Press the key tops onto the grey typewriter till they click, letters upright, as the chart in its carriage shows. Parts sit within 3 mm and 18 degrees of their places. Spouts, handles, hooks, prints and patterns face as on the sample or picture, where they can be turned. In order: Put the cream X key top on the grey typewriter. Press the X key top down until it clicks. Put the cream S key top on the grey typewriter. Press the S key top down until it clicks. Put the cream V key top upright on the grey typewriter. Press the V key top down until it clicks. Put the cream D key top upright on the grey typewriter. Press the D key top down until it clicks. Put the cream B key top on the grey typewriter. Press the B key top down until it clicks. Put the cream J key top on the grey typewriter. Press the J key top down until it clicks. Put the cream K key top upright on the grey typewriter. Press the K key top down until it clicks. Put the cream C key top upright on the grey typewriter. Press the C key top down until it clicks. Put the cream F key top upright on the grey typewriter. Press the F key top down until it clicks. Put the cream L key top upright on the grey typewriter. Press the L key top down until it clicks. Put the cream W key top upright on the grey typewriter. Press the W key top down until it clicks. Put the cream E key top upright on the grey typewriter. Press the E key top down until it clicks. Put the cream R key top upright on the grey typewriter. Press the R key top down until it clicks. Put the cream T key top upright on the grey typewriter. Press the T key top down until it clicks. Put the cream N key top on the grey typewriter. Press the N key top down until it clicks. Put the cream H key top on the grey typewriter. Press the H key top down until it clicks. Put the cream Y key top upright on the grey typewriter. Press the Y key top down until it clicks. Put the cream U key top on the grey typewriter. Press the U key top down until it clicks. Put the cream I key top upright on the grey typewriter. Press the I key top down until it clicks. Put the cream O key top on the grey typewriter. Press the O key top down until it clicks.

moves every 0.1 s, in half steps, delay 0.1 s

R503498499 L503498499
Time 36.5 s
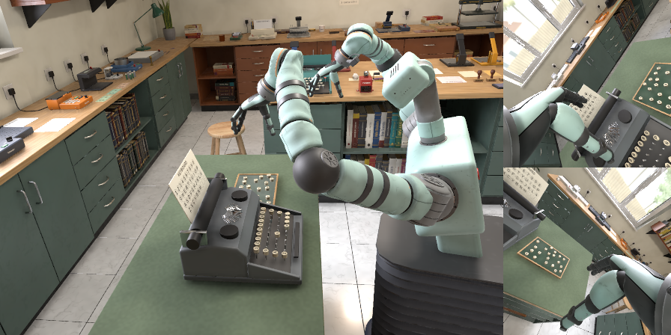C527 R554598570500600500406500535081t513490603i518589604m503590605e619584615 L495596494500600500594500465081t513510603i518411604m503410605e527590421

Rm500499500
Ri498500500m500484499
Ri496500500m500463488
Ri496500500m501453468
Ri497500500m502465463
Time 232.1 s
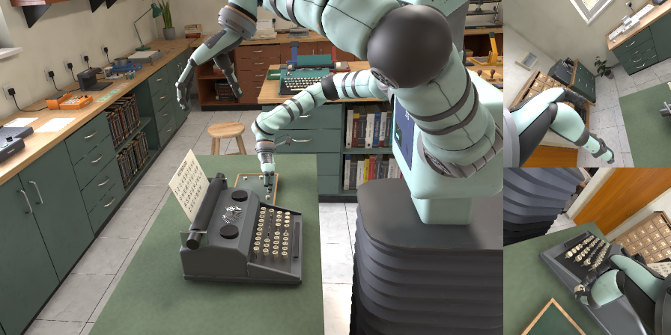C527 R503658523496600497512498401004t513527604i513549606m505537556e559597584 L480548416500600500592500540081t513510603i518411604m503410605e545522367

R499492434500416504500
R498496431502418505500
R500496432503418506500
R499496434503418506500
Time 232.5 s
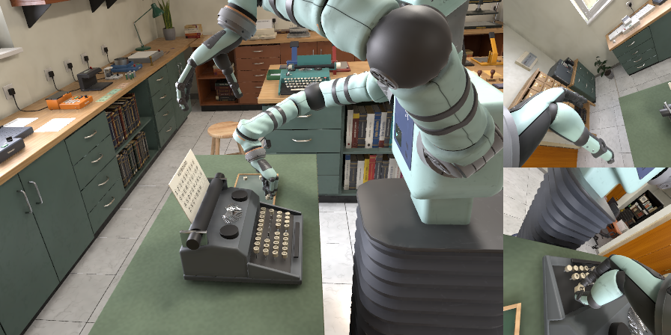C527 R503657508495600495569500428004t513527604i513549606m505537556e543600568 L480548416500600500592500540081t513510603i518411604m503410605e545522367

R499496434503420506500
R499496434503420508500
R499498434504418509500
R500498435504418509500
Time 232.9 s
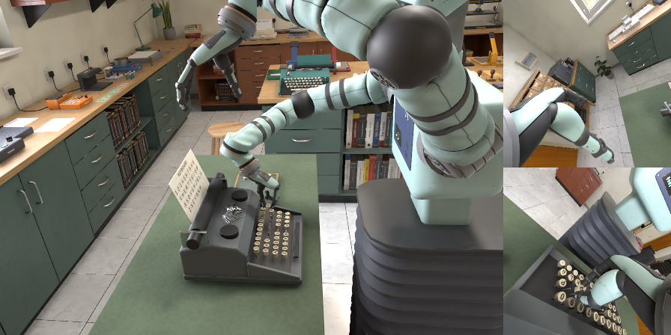C527 R502657493493600493598505482004t513527604i513549606m505537556e531599548 L480548416500600500592500540081t513510603i518411604m503410605e545522367

R500496435504420509500
R500496436503420511500
R499498438503422511500
R499498445504432509500
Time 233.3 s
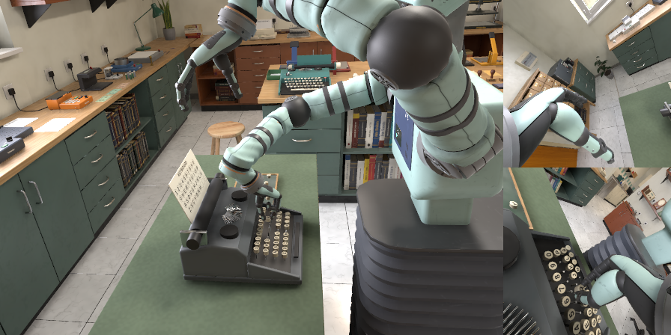C527 R501658479491599491590512543004t513527604i513549606m505537556e526598528 L480548416500600500592500540081t513510603i518411604m503410605e545522367

R501500455504446509500
R501510473503464506500
R502516488501480503500
R502512496499492502500
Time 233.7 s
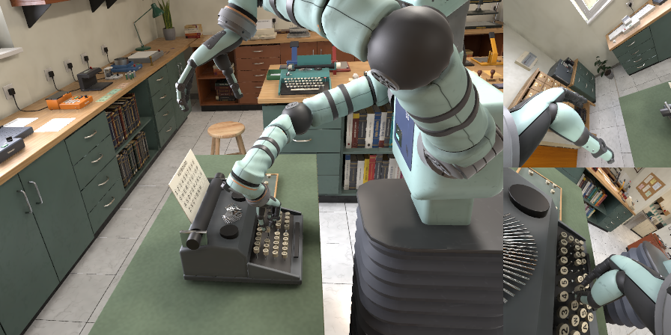C527 R500660472491599491572513568004t513527604i513549606m505537556e526599518 L480548415500600500592500540081t513510603i518411604m503410605e545522367

hold
hold
hold
hold
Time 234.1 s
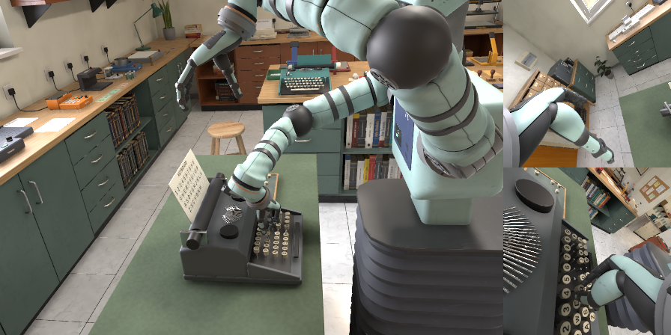C527 R500661471490599490572514568004t513527604i513549606m505537556e527600518 L480548416500600500592500540081t513510603i518411604m503410605e545522367

hold
R503498504t499507498
R504498505
hold
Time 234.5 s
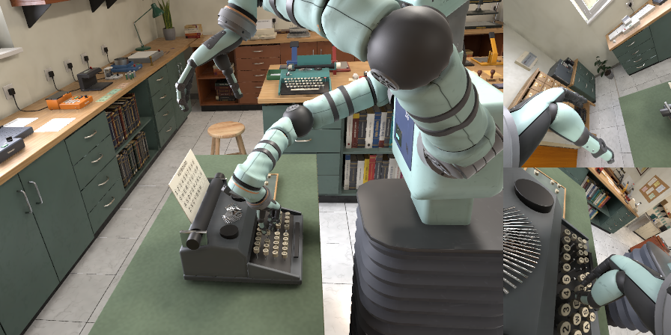C527 R501661472490599490572514568004t512527604i513549606m505537556e527600518 L480548416500600500592500540081t513510603i518411604m503410605e545522367

hold
hold
R503504504500502500500
R504512505500504500500
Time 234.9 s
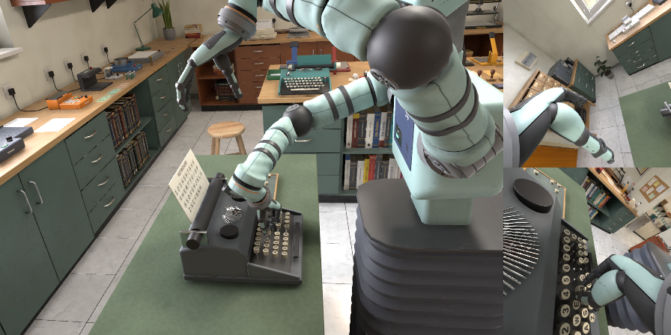C527 R501661472490599490572514568004t511527604i513549606m505537556e527600518 L480548416500600500592500540081t513510603i518411604m503410605e545522367

R504514502t502507498i501493498
R504510502
R504504502
hold
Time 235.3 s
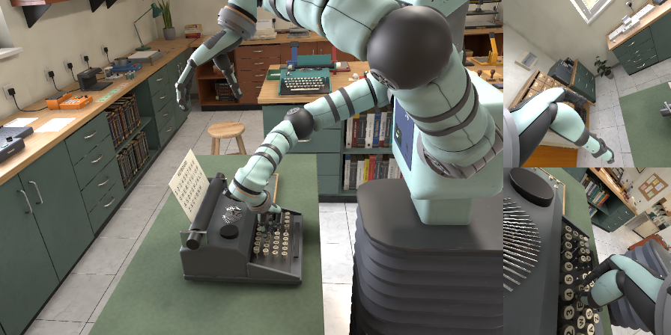C527 R501664472490599491573514567004t512526604i513549606m505537555e527602518 L480548416500600500592500540081t513510603i518411604m503410605e545522367

hold
hold
Rt500504499i500497499
Rt499500500i500501500
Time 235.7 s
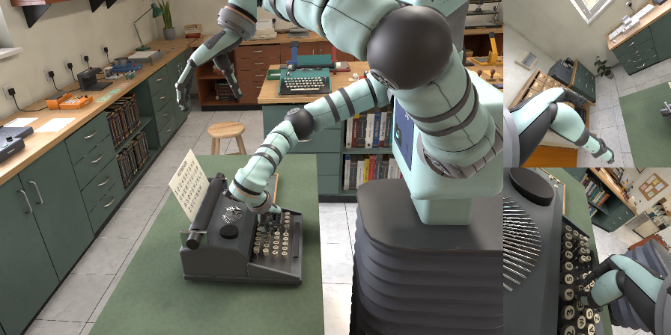C527 R501664472490599491573514567004t512526604i513549606m505537555e527602518 L480548416500600500592500540081t513510603i518411604m503410605e545522367

Rt500499500
Rt500498500i500501500
Rt501498500i500502500
Rt500497500i499503500
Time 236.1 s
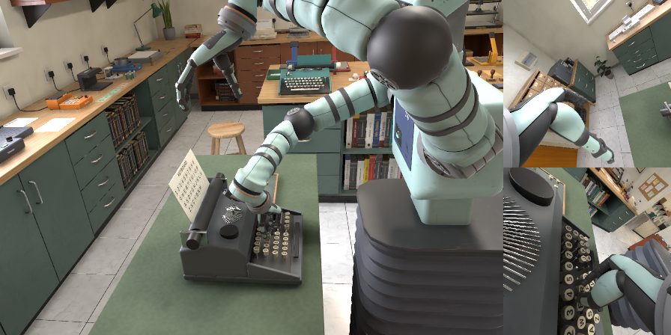C527 R501664472490599491573514567007t512524605i513551606m505537555e527602518 L480548416500600500592500540081t513510603i518411604m503410605e545522367

Rt500497500i499506500m500500502
Rm500499503
Rt501500500m500498504
Ri500501500m500499503
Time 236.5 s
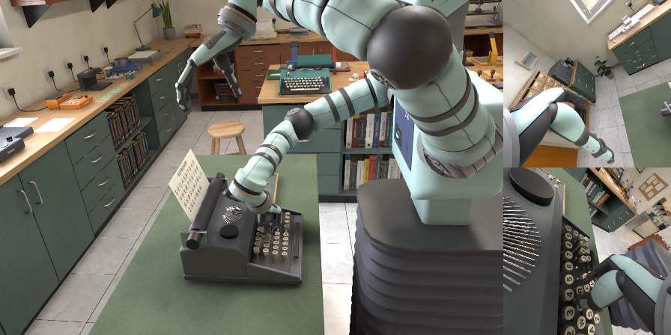C527 R501664472490599491573514567012t512521605i512556606m505536558e527602518 L480548416500600500592500540081t513510603i518411604m503410605e545522367

R504490502m500500502
R507476504503500499500t500501500m500500502
R512474507505500496500m500500502
R520486508506500492500m500501501
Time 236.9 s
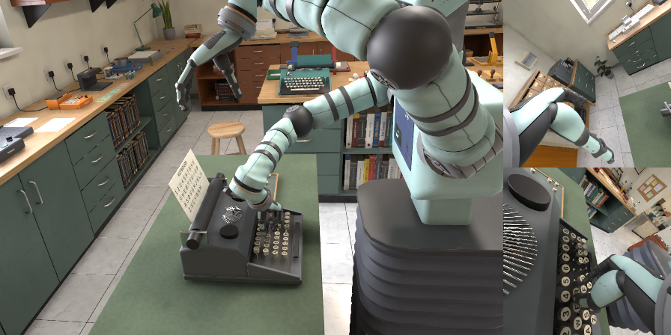C527 R502661473491599492573511567011t513522605i512556606m505535561e526600518 L480548416500600500592500540081t513510603i518411604m503410605e545522367

R519494508506500492500m500501501
R511496506
R505498503
hold
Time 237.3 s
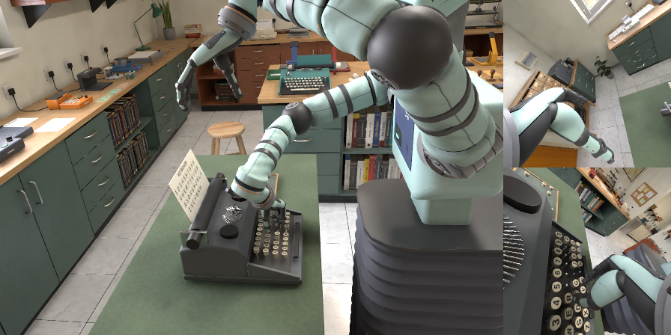C527 R505661474495600495574507567011t513523605i512556606m505536562e526598518 L480548416500600500592500540081t513510603i518411604m503410605e545522367

hold
R499504506
R495512509
R496516507
R500518504
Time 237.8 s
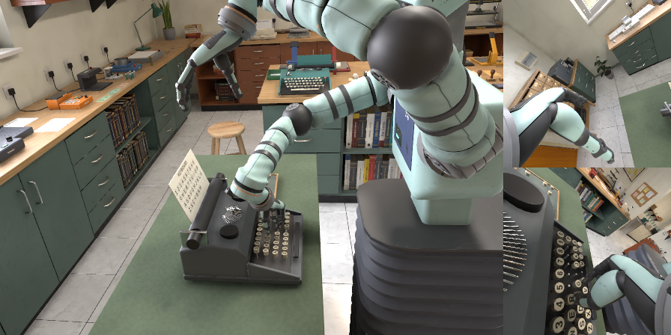C527 R504663475495600495574507567011t513523605i512556606m505536562e527600518 L480548416500600500592500540081t513510603i518411604m503410605e545522367

R504518502
R504520502
R501522503
hold
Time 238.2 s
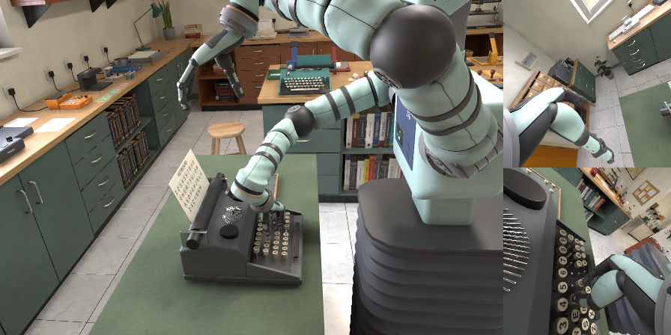C527 R503664474493600494573509567011t513523604i512556606m505536562e527601518 L481548416500600500592500540081t513510603i518411604m503410605e545522367

hold
R503520504
R504518505t500498502
R504500505
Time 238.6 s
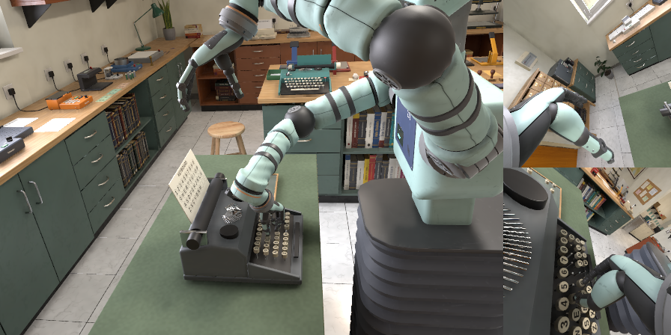C527 R503664474493600494573509567010t513524603i512556606m505536562e527601519 L480548416500600500592500540081t513510603i518411604m503410605e545522367

R503482511503504495500t500498502
R504470543502516496500
R509466582502530496500t500500499
R511476608500540496500t500501499
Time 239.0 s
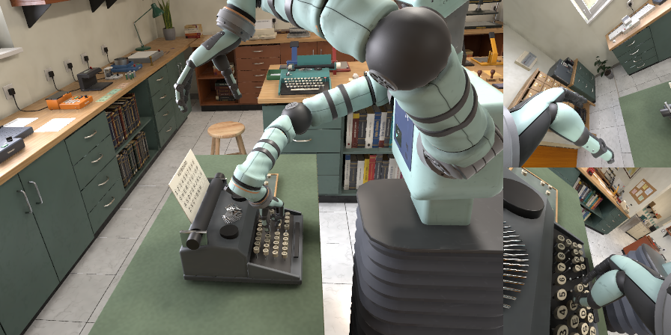C527 R503660481494600496579507561012t512522605i512556606m505536562e526597529 L479549415500600500592500540081t513510603i518411604m503410605e545522367

R511488621500546496500
R511494625501548494500
R507496624501548494500
R505502620500548496500
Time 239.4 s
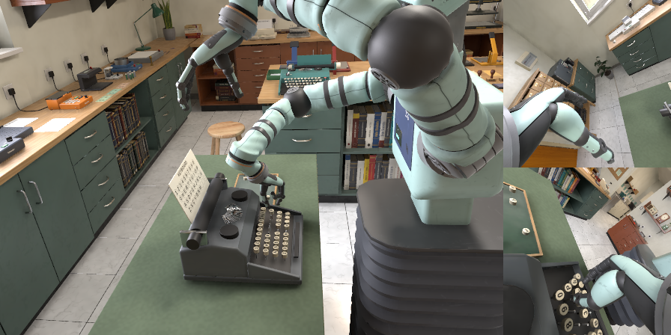C527 R505658507496600497595504530011t513523605i512556606m505536562e532594553 L480548416500600500592500540081t513510603i518411604m503410605e545522366

R502510616502548496500
R495528613503548495500
R486544603502546496500
R484550586503542499500
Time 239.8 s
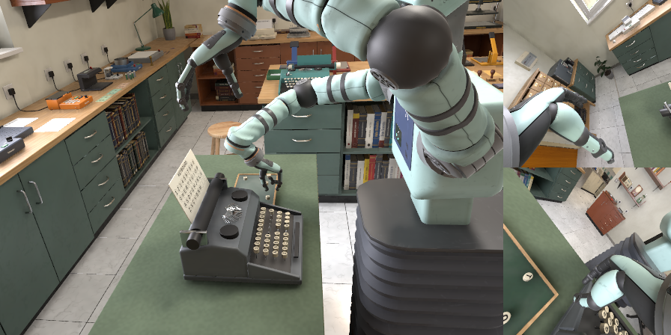C527 R504663532499600498600501494011t513523605i512556606m505536562e541597567 L480548416500600500592500540081t513510603i518411604m503410605e545522366

R487546568503534499500
R491538543503520499500
R496528520502510501500
R499514506
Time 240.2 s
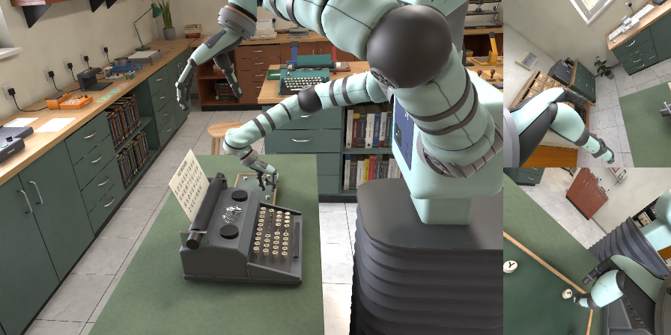C527 R501673546500600500596499472011t513523605i512556606m505536562e542602566 L480548416500600500592500540081t513510603i518411604m503410605e545522367

R502504501
hold
hold
hold
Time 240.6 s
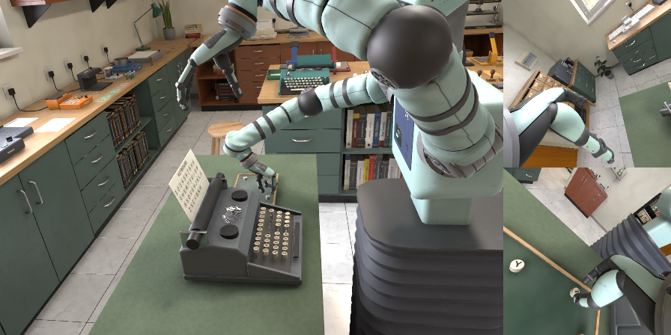C527 R501674546500600500596500471011t513523605i512556606m505536562e543602566 L480548416500600500592500540081t513510603i518411604m503410605e545522367

hold
R502496496
hold
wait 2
R501508498
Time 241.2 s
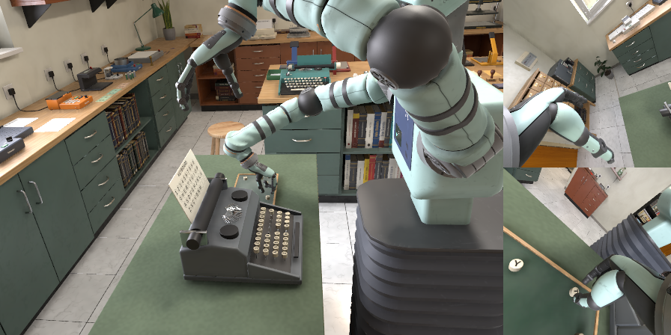C527 R501674546500600500596500471011t513523605i512556606m505536562e542602566 L480548416500600500592500540081t513510603i518411604m503410605e545522367

R501516498
R503516499
R503512499
R500506500
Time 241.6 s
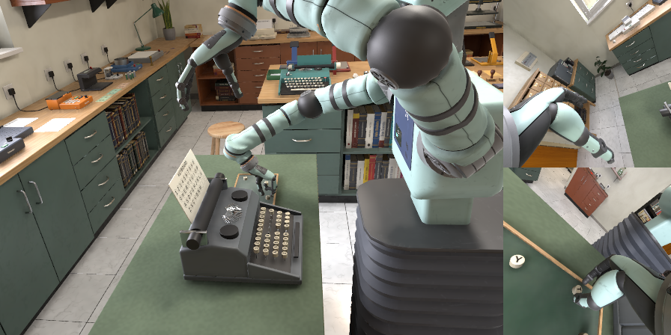C527 R501678546500600500596500471011t513523605i512556606m505536562e542605564 L480548416500600500592500540081t513510603i518411604m503410605e545522367

R496500503
R497500501
R500502500
hold
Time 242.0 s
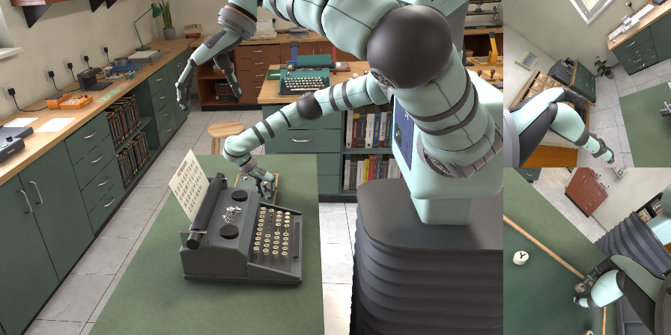C527 R500679546500600500596500471011t513523605i512556606m505536562e541606563 L480548416500600500592500540081t513510603i518411604m503410605e545522367

hold
hold
Rt500505500i501493500
hold
Rt500505500i501492499
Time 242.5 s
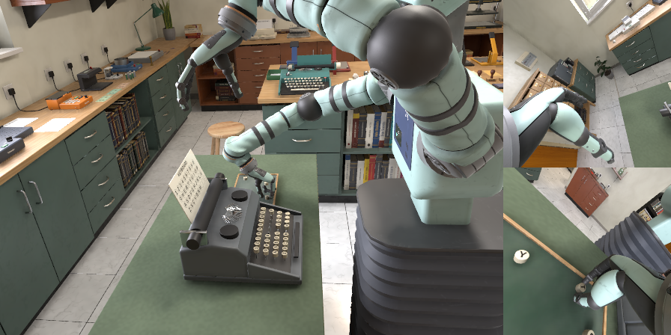C527 R500679546500600500596500471007t513525605i513553606m505536562e541606563 L480548416500600500592500540081t513510603i518411604m503410605e545522367

Ri500494500
Rt500504498i500494498
Rt501506498i501493497m500500498
Rm500500497
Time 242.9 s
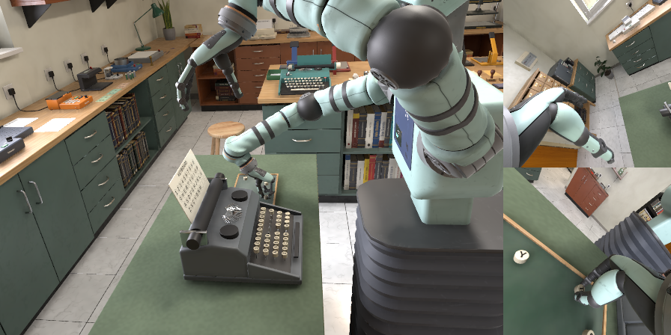C527 R500679546500600500596500471004t513526605i513549606m505536562e541606563 L480548416500600500592500540081t513510603i518411604m503410605e545522367

Ri501495498
Rt500504499i500497499m500500497
hold
Rt500505499
R503486499
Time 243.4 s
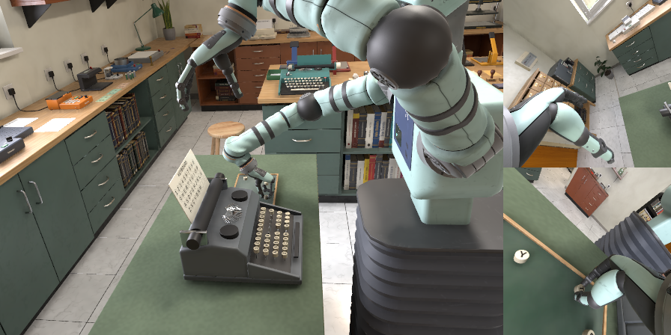C527 R500679546500600500596500471004t513526604i513549605m506536558e541606563 L480548416500600500592500540081t513510603i518411604m503410605e545522367

R503468499500502500500
R504450484500518500500
R509438457497542501500
R513434437496562503500
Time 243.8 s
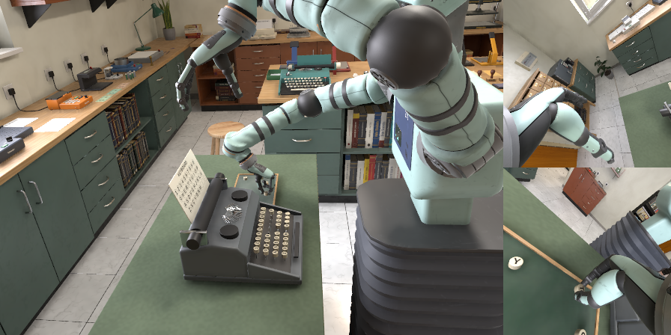C527 R500671543499600500592501462004t513526604i513550605m506536558e543600569 L480548416500600500592500540081t513510603i518411604m503410605e545522367

R515436424495576502500
R514446417492582503500
R509460410490584502500e533490536
R503474404491584500500t500505499i501495499
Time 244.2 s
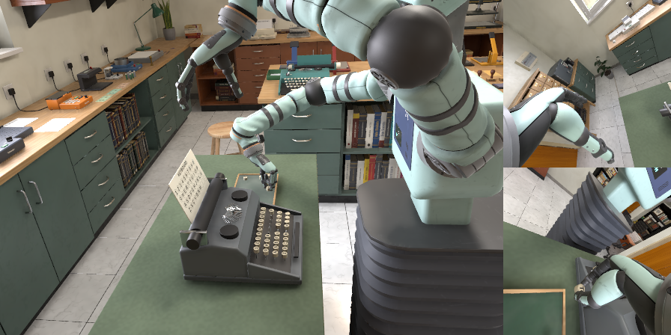C527 R503659526496600498557501418004t513526604i513550605m506536558e551596578 L480548416500600500592500540081t513510603i518411604m503410605e545522367

R498488402491584500500t500506498i501494498m500501499
R497496399490584502500
R497498399488584501500m500500499
R498496400488582501500t501505499m500500499
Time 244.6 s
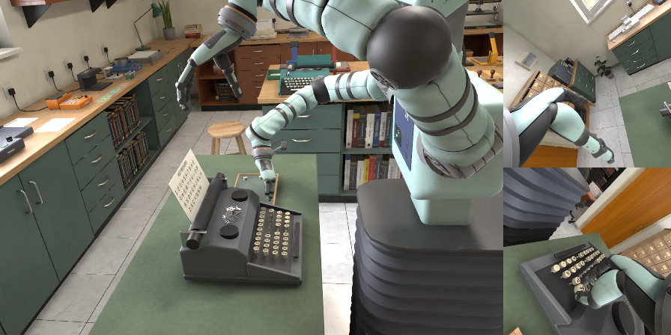C527 R502658505494600496497496400004t512527604i513550605m506537557e552597579 L480548416500600500592500540081t513510603i518411604m503410605e545522367

R500496401487578500500e488544471
R500496405487572500500e497586458
R497498419488566501500
R496504439490552502500
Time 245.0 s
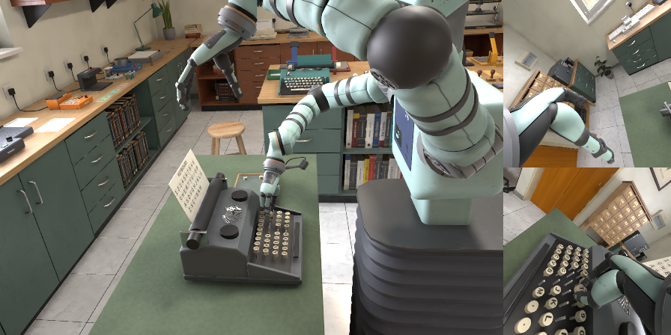C527 R502658484493599492444489418004t513526604i513549605m506537556e550610571 L480548416500600500592500540081t513510603i518411604m503410605e545522367

R497512462495532502500
R500514479497516501500
R501508494t500505499i500497499
R503502499499502502500
